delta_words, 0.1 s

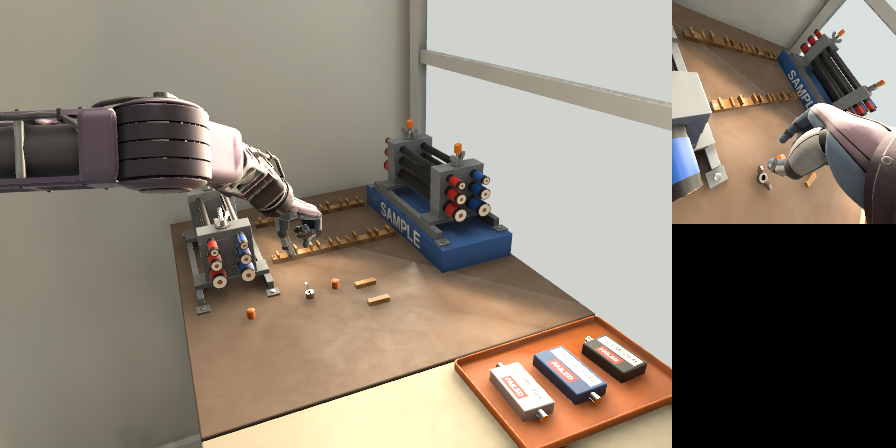R -97 439 803, 0 100 0, 64 0 77, 14, tips 12 21 104, 13 59 105, 6 37 62, -8 34 56, -18 33 50. Base. Camera 529, -3 44 90, 100 7 0

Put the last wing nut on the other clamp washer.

R right 6 down 16 near 9 cw 11t500500500i500500500m500500500r500500500l500500500 B500500500
